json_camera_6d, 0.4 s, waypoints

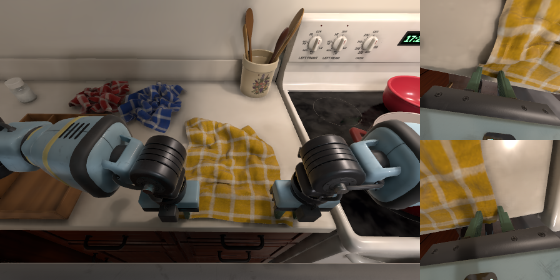R 185 177 437, 0 67 75, 100 0 0, 34. L -77 177 437, 0 66 75, 100 0 0, 34. Base. Head 0 49. Camera 1373, 0 -66 -75
{"right": {"position": [0.185, 0.177, 0.437], "rotation": [0.006, -0.745, 0.667, 1.000, 0.004, -0.004], "gripper": 0.034}, "left": {"position": [-0.077, 0.177, 0.437], "rotation": [0.005, -0.748, 0.663, 1.000, 0.002, -0.004], "gripper": 0.034}, "base": [0.000, 0.000, 0.000], "head": [0.000, 0.849]}

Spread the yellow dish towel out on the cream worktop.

{"right": {"position": [0.186, 0.162, 0.426], "rotation": [-0.002, -0.746, 0.666, 1.000, -0.008, -0.006], "gripper": 0.034}, "left": {"position": [-0.079, 0.163, 0.428], "rotation": [0.005, -0.748, 0.664, 1.000, 0.008, 0.002], "gripper": 0.034}, "base": [0.000, 0.000, 0.000], "head": [0.001, 0.850]}
